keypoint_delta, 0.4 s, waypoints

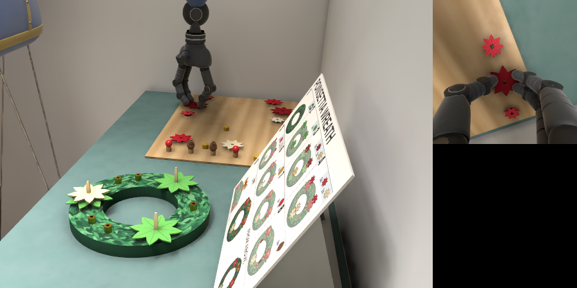R -53 444 1373, 0 100 0, -80 0 60, 29, tips 0 -26 176, 15 23 177, -15 28 178. Base. Camera 476, 1 40 92, 100 -3 0

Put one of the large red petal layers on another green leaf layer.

R500493499489500510513500492t500507498i500495499m500492498 B500500500
